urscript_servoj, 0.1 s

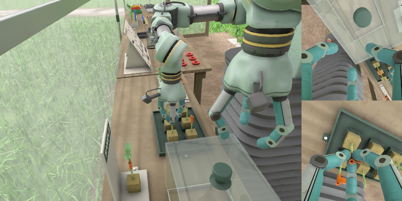R joints 91 4 -99 95 -119 97 -24, 435 66 118, 0 0 -100, -8 -100 0, 5, tips 0 -10 147, 9 5 146, -10 5 147. L joints 139 67 -120 127 -104 112 19, 346 335 289, 0 0 -100, 100 1 0, 54, tips 0 35 147, 30 -18 147, -31 -17 147. Torso joints 389. Base. Camera 520 596 539, -3 -84 -54, -99 8 -7
servoj([1.5964, 0.0676, -1.7234, 1.6623, -2.0802, 1.6993, -0.4180]) # right
rq_move(246) # right
set_thumb([0.000, -0.010, 0.147]) # right
set_index([0.009, 0.005, 0.146]) # right
set_middle([-0.010, 0.005, 0.147]) # right
servoj([2.4197, 1.1776, -2.1027, 2.2182, -1.8185, 1.9605, 0.3337]) # left
rq_move(158) # left
set_thumb([0.000, 0.035, 0.147]) # left
set_index([0.030, -0.018, 0.147]) # left
set_middle([-0.031, -0.017, 0.147]) # left
set_torso([0.389])
set_base([0.000, 0.000, 0.0000])

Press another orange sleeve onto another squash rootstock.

servoj([1.5967, 0.0687, -1.7233, 1.6633, -2.0799, 1.6993, -0.4183]) # right
rq_move(255) # right
set_thumb([0.000, -0.006, 0.145]) # right
set_index([0.004, 0.002, 0.144]) # right
set_middle([-0.003, 0.001, 0.143]) # right
rq_move(157) # left
set_base([0.000, 0.000, 0.0002])
